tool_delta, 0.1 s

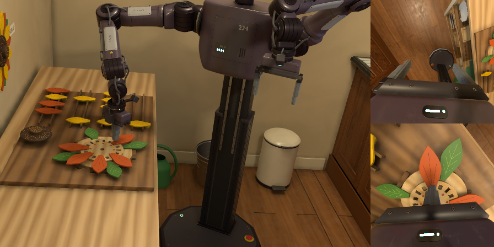R -180 908 1566, 0 100 0, 75 0 -66, 0. L 332 559 1304, 0 100 0, -93 0 37, 110. Base. Camera 980, 5 46 88, 99 -10 0

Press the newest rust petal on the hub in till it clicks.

R497499507500500500500 L500500500 B500500500
